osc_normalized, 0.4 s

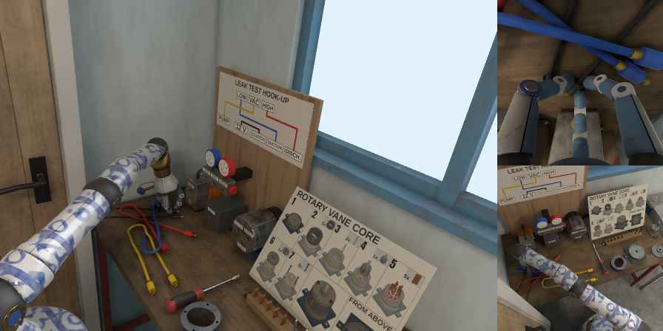R 688 276 816, 18 -9 -98, 72 69 6, 17, tips 0 -18 146, 10 8 146, -16 9 146. Base. Camera -36 -638 1536, 72 56 -41, 65 -75 10

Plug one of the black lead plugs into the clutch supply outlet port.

[-0.009, 0.005, -0.007, -0.210, -0.257, -0.011, 0.81, 0.000, -0.006, -0.001, -0.023, -0.012, -0.002, 0.000, 0.000, 0.000, 0.000, 0.000, 0.000]
